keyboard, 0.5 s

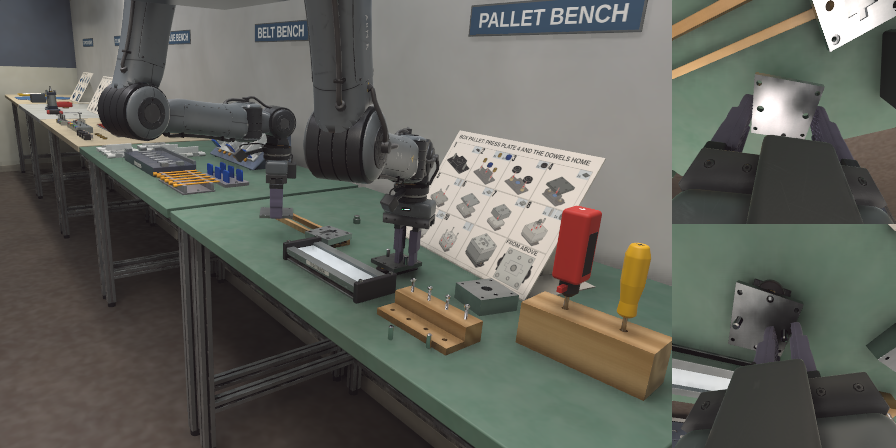R 158 369 1005, 0 100 0, 91 0 -42, 18. L -131 336 1220, 0 100 0, 9 0 -100, 71. Base. Camera 408, 1 29 96, 100 -4 0

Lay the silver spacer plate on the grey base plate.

R> d9 r27 s8 e2 z40 L> d95 r6 s66 q11 x10
